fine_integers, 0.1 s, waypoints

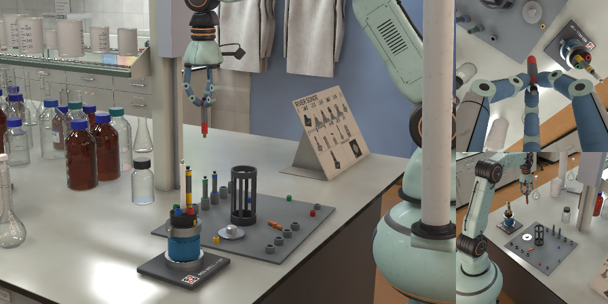R 518 138 1173, 0 -1 -100, -17 99 -1, 9, tips 0 -11 146, 12 7 146, -11 6 146. Base. Camera -303 1311 1446, 52 -81 -27, -84 -54 1
51800,13833,117329,2690,-31277,134,872,0,-1077,14571,1184,701,14612,-1105,597,14595,0,0,0

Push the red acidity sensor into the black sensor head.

48929,20479,120078,2583,-31250,51,959,0,734,13467,-1349,-863,12708,1517,-589,12747,32,2,-3
